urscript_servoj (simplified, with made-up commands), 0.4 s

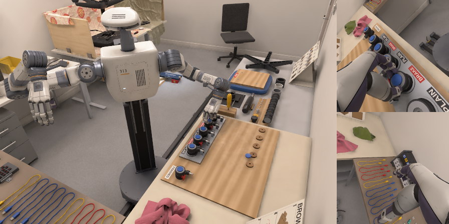R joints 26 86 18 130 91 -98 39, 380 -364 416, 0 0 -100, 100 0 0, 96, tips 15 -12 123, 21 106 124, 4 106 125, -13 107 122, -28 104 102. L joints -48 29 51 129 86 -87 -63, 213 399 84, -2 1 -100, -59 81 2, 30, tips 15 -24 125, 24 -69 125, 6 -69 125, -10 -42 56, -22 -42 51. Torso joints 729. Base. Camera 1268 -71 959, -80 17 -58, 25 97 -5
right: servoj([0.4543, 1.4984, 0.3089, 2.2723, 1.5925, -1.7065, 0.6853])
right: rq_move(0)
right: set_thumb([0.015, -0.012, 0.123])
right: set_index([0.021, 0.106, 0.124])
right: set_middle([0.004, 0.106, 0.125])
right: set_ring([-0.013, 0.107, 0.122])
right: set_little([-0.028, 0.104, 0.102])
left: servoj([-0.8338, 0.5110, 0.8910, 2.2578, 1.4966, -1.5226, -1.1069])
left: rq_move(176)
left: set_thumb([0.015, -0.024, 0.125])
left: set_index([0.024, -0.069, 0.125])
left: set_middle([0.006, -0.069, 0.125])
left: set_ring([-0.010, -0.042, 0.056])
left: set_little([-0.022, -0.042, 0.051])
set_torso([0.729])
set_base([0.000, 0.000, 0.0000])

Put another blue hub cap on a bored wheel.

right: servoj([0.4546, 1.4959, 0.3108, 2.2724, 1.5917, -1.7095, 0.6848])
left: servoj([-0.8387, 0.4972, 0.9181, 2.2667, 1.5201, -1.5244, -1.1228])
left: rq_move(175)
left: set_thumb([0.015, -0.026, 0.125])
left: set_index([0.024, -0.068, 0.125])
left: set_middle([0.006, -0.067, 0.125])
left: set_ring([-0.010, -0.041, 0.061])
left: set_little([-0.021, -0.041, 0.055])
set_base([0.000, 0.000, -0.0001])
